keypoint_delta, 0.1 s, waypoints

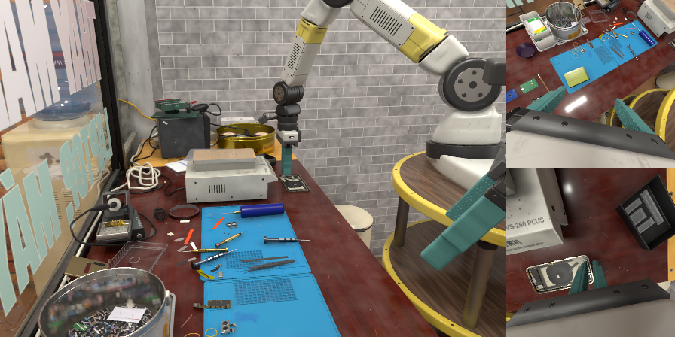R 109 447 1224, 0 100 0, -15 0 99, 12. L 230 225 400, -40 87 30, 60 0 80, 110. Camera 1221, 0 34 94, 100 1 0

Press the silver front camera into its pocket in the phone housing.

R500505502500499498500500498 L500500499500499501500499501
